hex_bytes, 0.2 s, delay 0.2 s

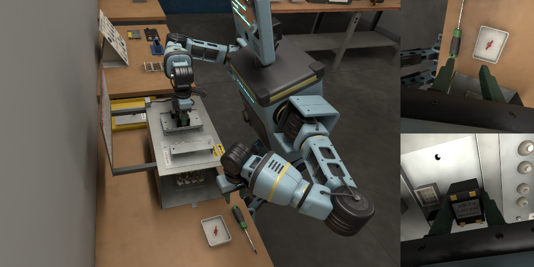R -33 701 883, 1 100 0, 26 0 -96, 44. L 166 760 537, 13 99 4, -94 14 -32, 42. Base. Camera 1715, 4 66 75, 100 -6 0

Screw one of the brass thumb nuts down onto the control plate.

7FD805847800800800B158008008008008008009F1800800800
